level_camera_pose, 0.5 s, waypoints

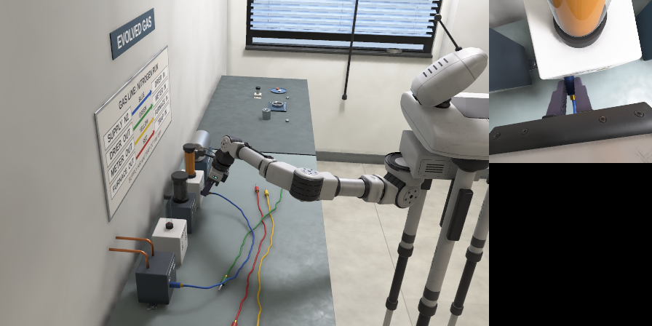R -128 900 1500, -44 90 3, 9 0 100, 14. Base. Camera 1812, 1 46 89, 100 -2 0
R468725625456590503509500600014 B500500500

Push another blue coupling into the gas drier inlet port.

R468725625456590504509500600034
